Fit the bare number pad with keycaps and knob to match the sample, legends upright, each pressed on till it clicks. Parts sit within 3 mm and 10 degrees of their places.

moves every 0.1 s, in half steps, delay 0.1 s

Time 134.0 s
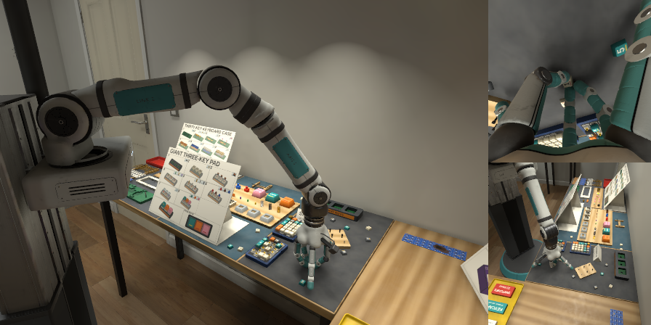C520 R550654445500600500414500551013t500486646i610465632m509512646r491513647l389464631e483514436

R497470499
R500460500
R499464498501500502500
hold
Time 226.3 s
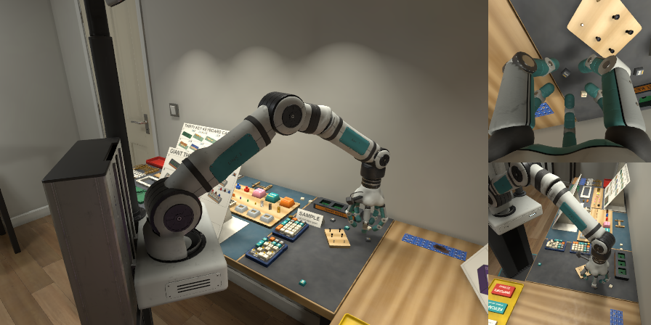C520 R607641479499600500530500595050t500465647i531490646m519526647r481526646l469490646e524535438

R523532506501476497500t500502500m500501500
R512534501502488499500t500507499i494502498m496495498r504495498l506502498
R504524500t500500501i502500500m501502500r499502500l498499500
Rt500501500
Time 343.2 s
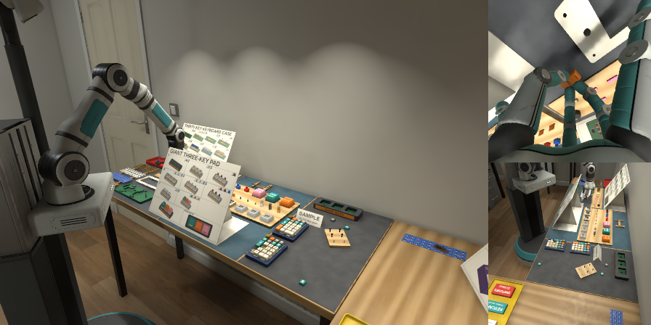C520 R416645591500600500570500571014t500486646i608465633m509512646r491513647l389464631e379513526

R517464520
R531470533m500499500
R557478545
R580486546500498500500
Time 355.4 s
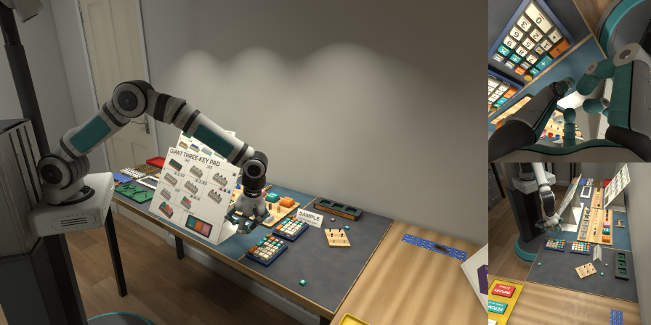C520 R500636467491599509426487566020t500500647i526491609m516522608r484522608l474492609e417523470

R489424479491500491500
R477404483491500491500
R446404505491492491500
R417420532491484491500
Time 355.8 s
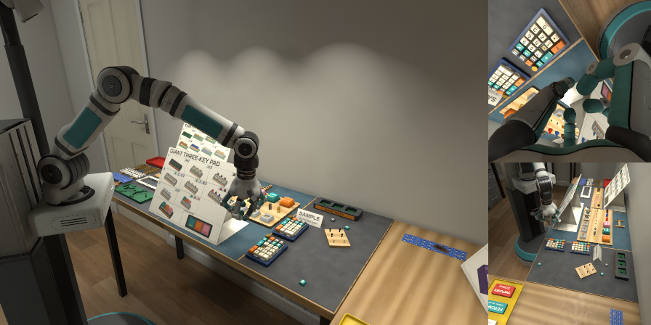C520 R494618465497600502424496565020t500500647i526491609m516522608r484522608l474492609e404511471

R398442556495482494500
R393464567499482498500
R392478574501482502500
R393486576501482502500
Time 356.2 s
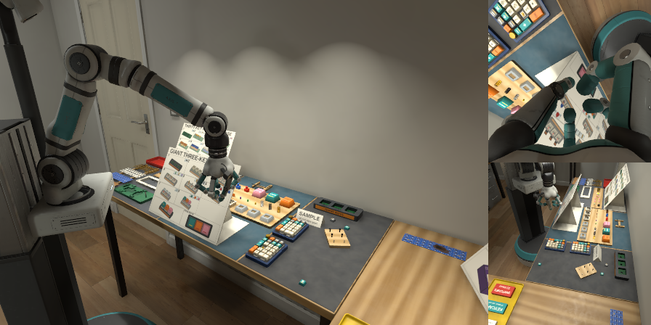C520 R472609478501600500416501554020t500500647i526491609m516522608r484522608l474492609e382498477

R392490579501482502500
R393494581501482502500
R394496582501482502500
R394498582501480502500
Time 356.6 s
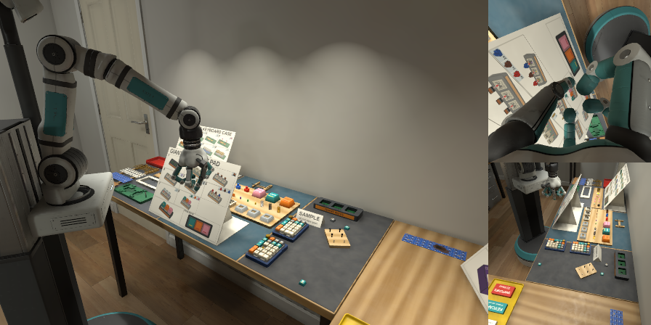C520 R449607496501600499409501541020t500500647i526491609m516522608r484522608l474492609e362493479

R396498582502480504500
R396500582502482504500
R397502583501482502500
R397502583503482501500
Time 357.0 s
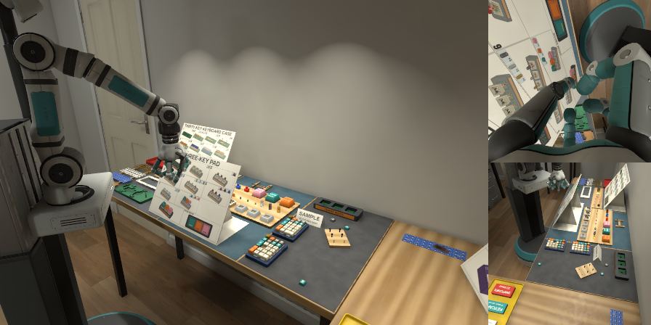C520 R426607514501600499404501528020t500500647i526491609m516522608r484522608l474492609e348492475

R401504579502482495500
R406506574501484488500
R410508574500484487500
R414510572500484487500
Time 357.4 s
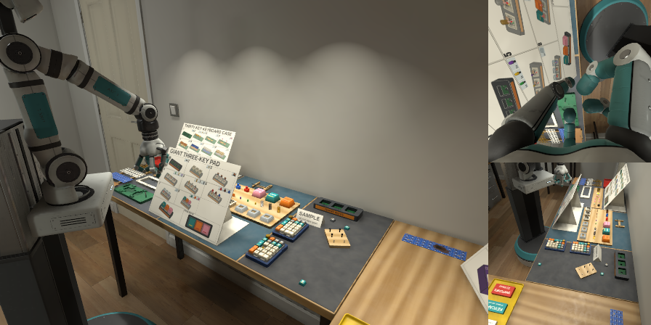C520 R405609530509600499402509515020t500500647i526491609m516522608r484522608l474492609e342493467

R416520573500486487500
R419534574500488487500
R426550575498490488500
R450580564499494485500
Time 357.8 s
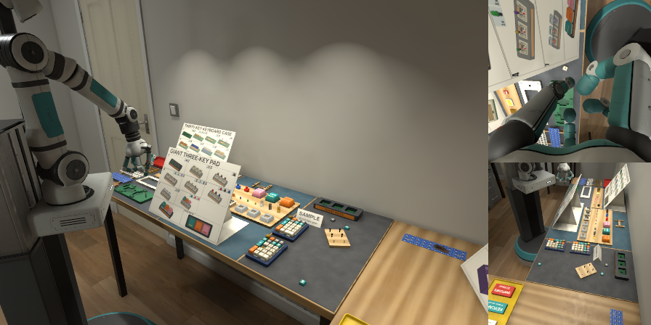C520 R388616546521598498402521506020t500500647i526491609m516522608r484522608l474492609e348492471

R479604550501498484500
R503612532501500484500
R518606518502502486500
R520584508502500490500
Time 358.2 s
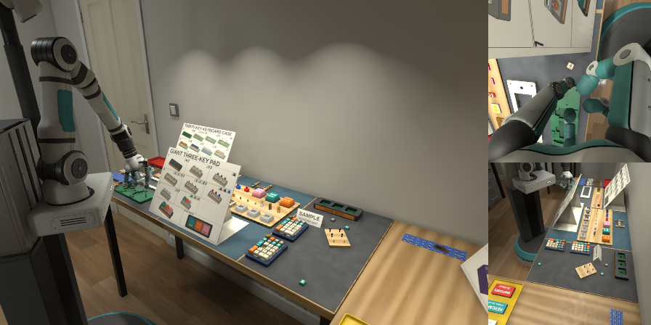C520 R387639554533594497406533505020t500500647i526491609m516522608r484522608l474492609e355495499

R517560502
R512534501
R504516500
hold
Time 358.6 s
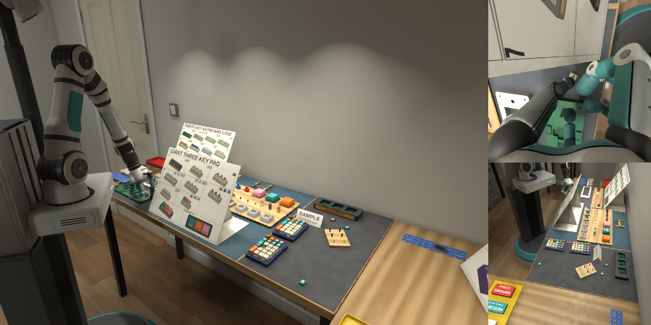C520 R390647554534594498406534505020t500500647i526491609m516522608r484522608l474492609e357499509

R500500500
hold
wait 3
R503500496
hold
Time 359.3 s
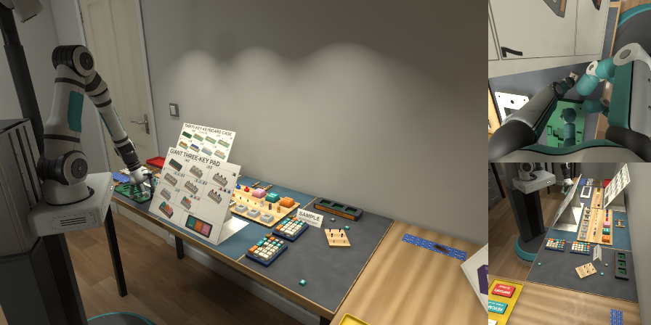C520 R390648555534594498406534505020t500500647i526491609m516522608r484522608l474492609e358499509

hold
R499500498
R498512496
R498524496501500502500
R499526498
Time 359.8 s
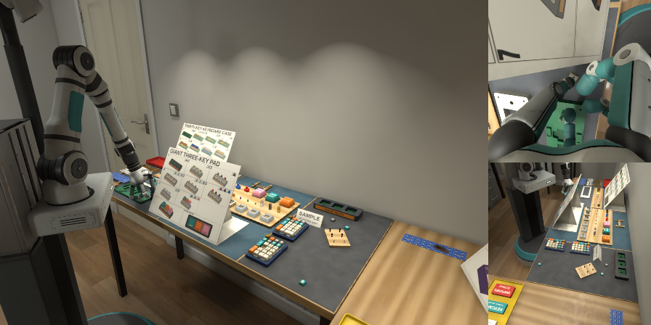C520 R390650554534594498406534505020t500500647i526491609m516522608r484522608l474492609e358500512

R499518498
R499510498
R499502498
hold
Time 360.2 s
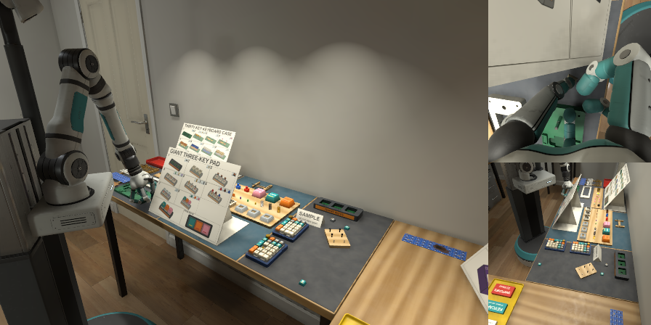C520 R390653554534594498406534505020t500500647i526491609m516522608r484522608l474492609e359501514

R498502496
R494502497
R490502494
R485502490t500501499
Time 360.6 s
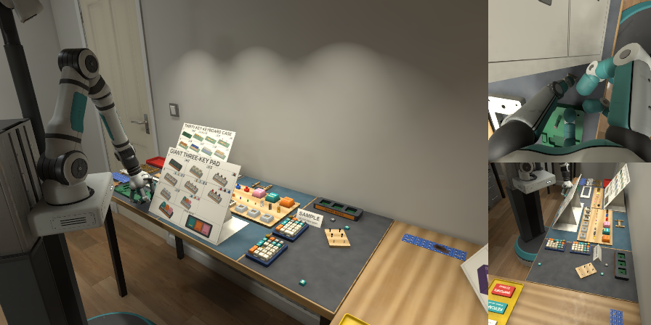C520 R389653554534594498406534505020t500500647i526491609m516522608r484522608l474492609e358501514

R481502490
R478502489
R477502487
R477502487
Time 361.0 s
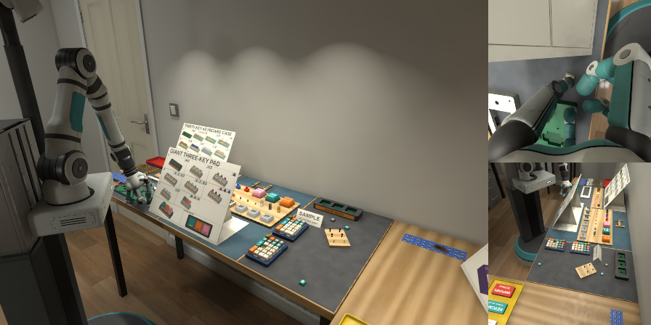C520 R384653552534594499406534505020t500500646i526491609m516522608r484522608l474492609e356500513

R480502488
R484502490
R488502490
R492502493
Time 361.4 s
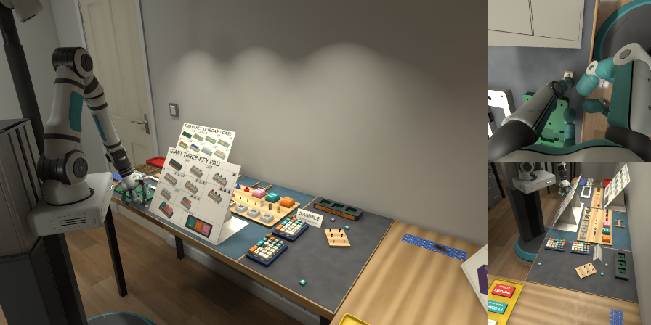C520 R381653551534594499406534505020t500500646i526491609m516522608r484522608l474492609e355500513

hold
hold
R500500496t500501500
R500492496
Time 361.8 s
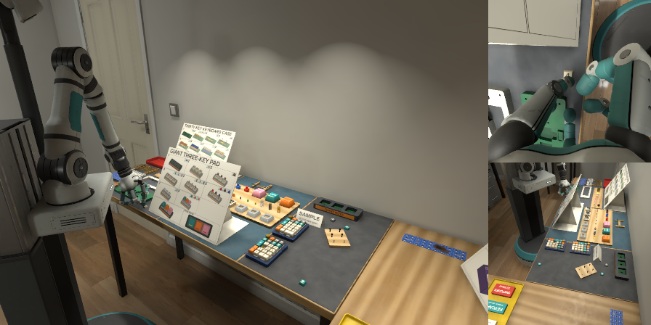C520 R380653550534594499406534505020t500499647i526491609m516522608r484522608l474492609e354500512

R499482498t500501500
R501482497499502507500
R501490497501502515500
R503488501503502519500
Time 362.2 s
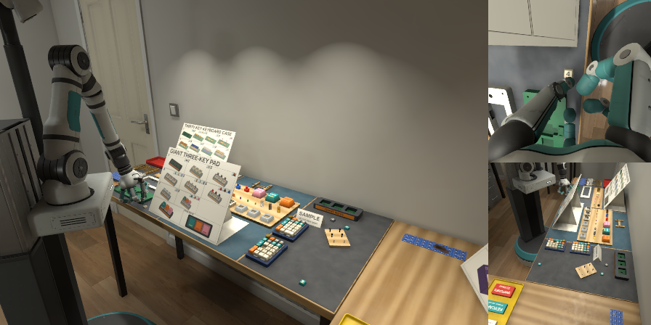C520 R380650550529596498404529506020t500500647i526491609m516522608r484522608l474492609e355498508

R503480501503508519500
R503468501503530519500
R502462499503552519500
R498460501505562518500
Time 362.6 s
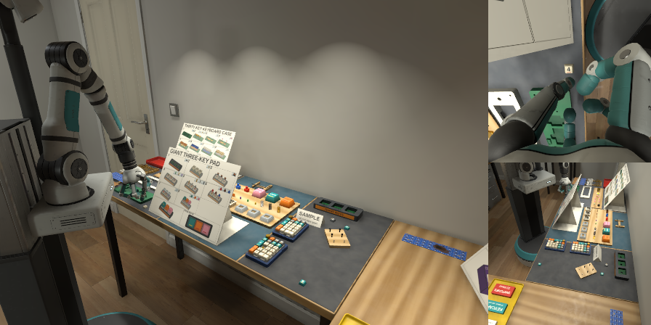C520 R380644550514599497405515527020t500500647i526491609m516522608r484522608l474492609e357496501

R496460502507562517500
R497468499508550516500
R498476496508536516500
R499486498505522509500
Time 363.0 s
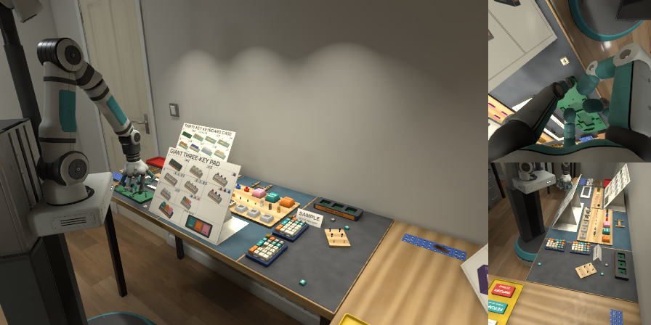C520 R379637551501600499421501561020t500500647i526491609m516522608r484522608l474492609e356494493

R499494498502510504500
R499498498500504500500
R499498498
R499498498
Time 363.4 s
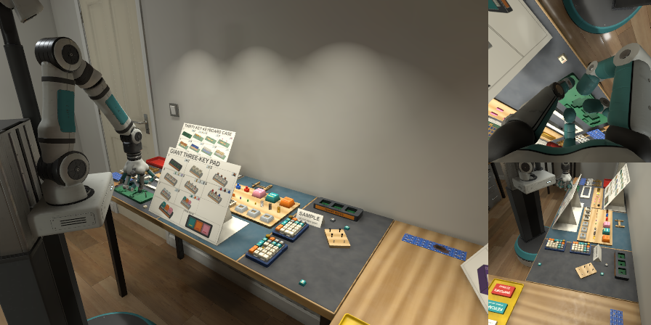C520 R379637551500600500424500565020t500500647i526491609m516522608r484522608l474492609e356494493

hold
Rt500499500
Rt500486505i506498513m502502511r498503511l494498513
Rt500457510i531490533m512516531r488516531l469490533
Rt500433506i562480533m528537538r473538538l435479531
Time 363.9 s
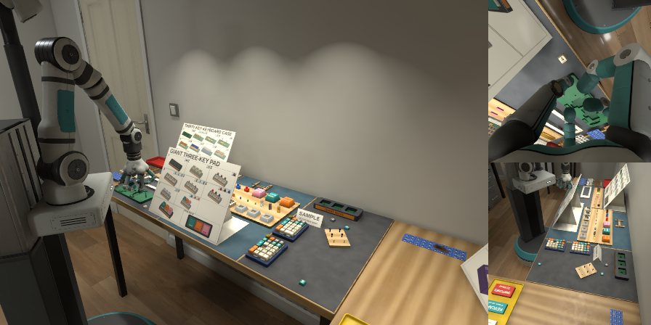C520 R379637551500600500424500565034t500486652i532489623m518525620r482525620l468490622e356494492

Rt500425496i574476513m533545527r467546527l426476513
Ri557482493m525534510r475534510l441481492
Rt500472491i528491488l468490485
Ri512496491m506508498r494508498
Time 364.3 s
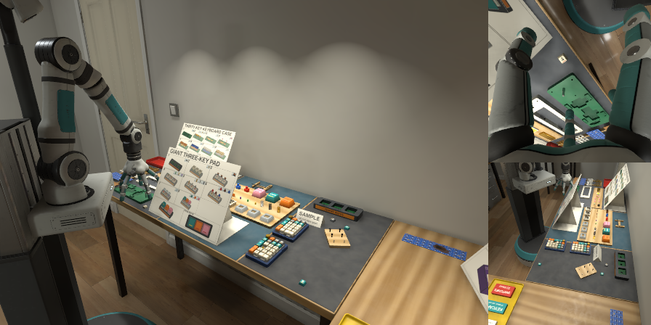C520 R379637551500600500424500565154t500413649i605466636m550568648r450568648l393465634e356494492

Rt500497498i508497493l494498495
Rt500504499i506498495m500500499r500500499
Rt500508500m496495500r504494500
R498498501t500511500m494492500r506491500
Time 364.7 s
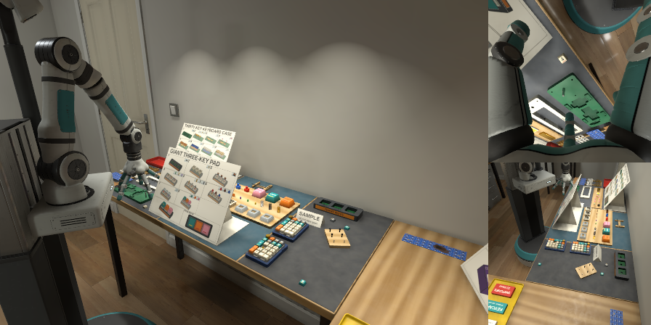C520 R379637551500600500424500565156t500415647i613463629m551570647r450570647l387463629e356494492

R497498506t500511500m494491500r506491500
R496498513t500509500m494491500r506491500
R493498522t500506500m494491500r507491500
R490496528t500505500m493491500r507491500
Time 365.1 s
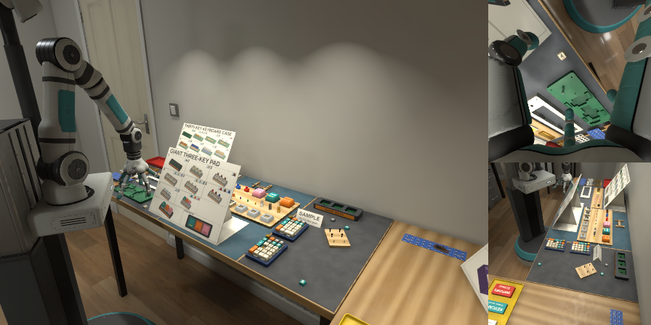C520 R378636554500600500424500565130t500427647i613463629m543559647r457558647l387463629e356494494

R487496532t500505500m493491500r507491500
R488496533t500506500m493491500r507491500
R486498534t500507500m493491500r507491500
R487498536503506501500t500508500m493491500r507491500
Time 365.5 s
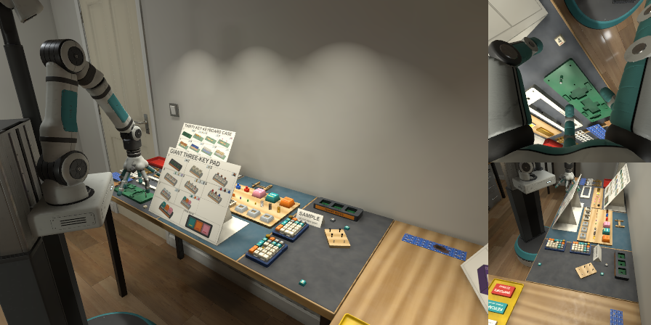C520 R375636562500600499424500565108t500433647i613463629m535548647r465548647l387463629e357495499

R490496537503536501500t500509500m493490500r507490500
R492496536500568500500t500509500m493490500r507490500
R492498536500584500500t500508500m493490500r507490500
R490498537500590500500t500508500m493490500r507490500
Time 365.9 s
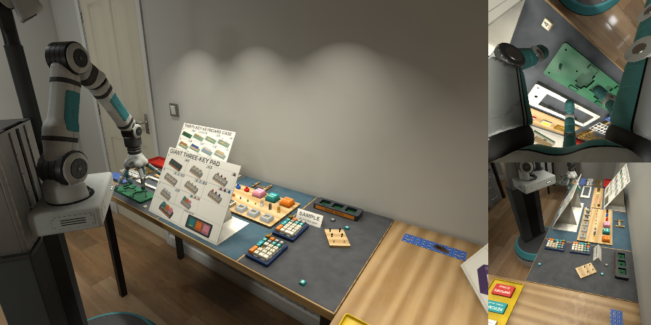C520 R373636570500600500458500591083t500444647i613463629m527537647r473537647l387463629e357497504

R492498536501594502500t500509500m493490500r507490500
R495498534501594502500t500511500m493490500r507490500
R499500523500594500500t500512500m493490500r507490500
R501502506500594500500t500512500m493490500r507490500
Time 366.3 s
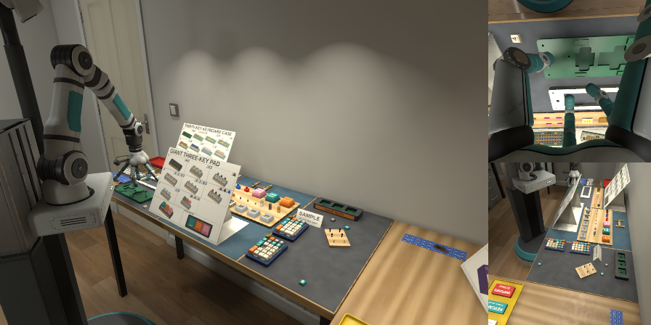C520 R372636578500600500527500596056t500456647i613463629m519526647r481526647l387463629e357499509

R505502484500594500500t500511500m496495500r504495500
R509502466500594500500t500511500m496495500r504495500
R511502460500594500500t500511500m497496500
R511502460500594500500t500512500
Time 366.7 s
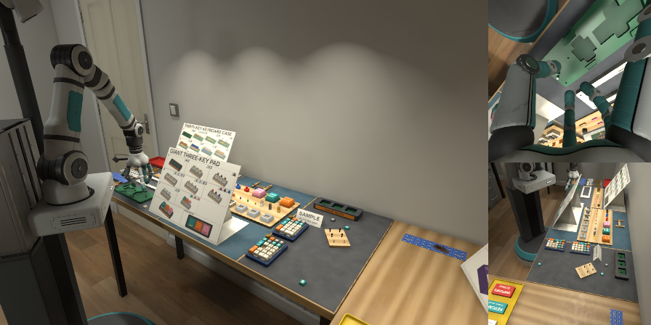C520 R373637572500600500584500555036t500470647i613463629m514519647r486519647l387463629e357498507

R511502460500594500500t500504498i499500501m496495498r503495498
R510504459500592500500t500513493i497501503m492489493r508489493l503501503
R510504459500592500500t500502500i500501500m500500499r500500499l501500500
R509504461500584500500t500505499i499500500m498498499r502497499l501500501
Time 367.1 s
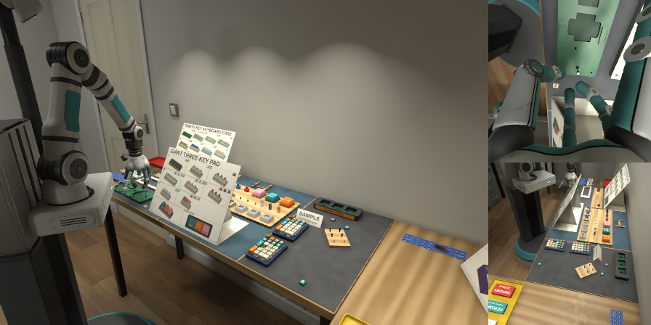C520 R376638564499600500599501487016t500481643i611464631m508512643r491512643l389464631e358496502

R509504461500552500500t500509497i498501502m496495497r504495497l502501502
R511506460t500515491i495501504m492489493r508489493l504502504
R511508460t500496503i503499497m504505503r496505503l497499497
R513512464m506509505r494509505
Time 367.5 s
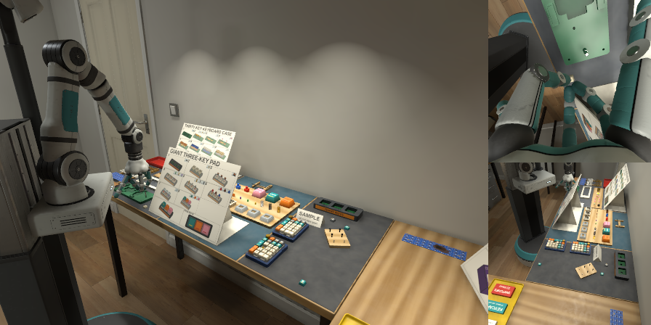C520 R378639556499600500594501465004t500490639i607465634m507507641r493507641l392465634e358495498

R515516468i506498495
R515522472
R516526483
R514526488
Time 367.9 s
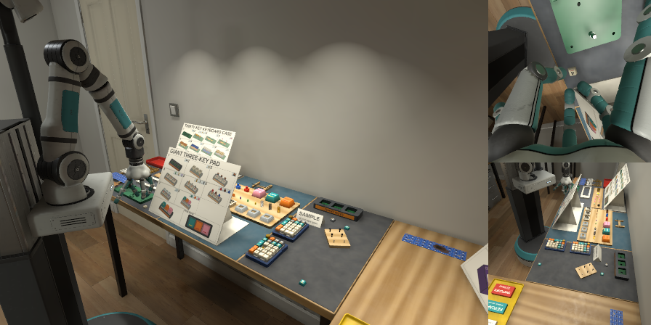C520 R381644550499600500594501465027t500479647i612463630m512517647r487517647l387463629e360496500

R511522494
R507516496
R504508495
R501502497
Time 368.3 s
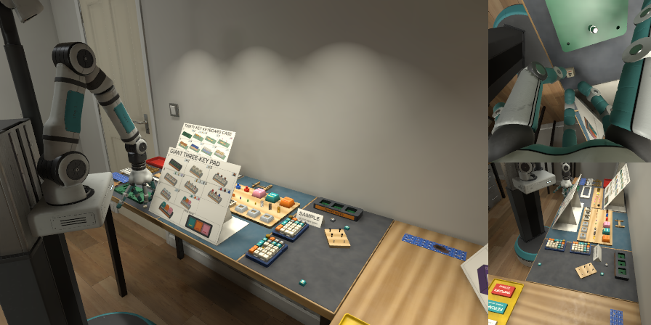C520 R383648550499600500594501465027t500479647i612464630m512517647r487517647l387463629e362497503

hold
hold
R501500497
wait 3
R502510504
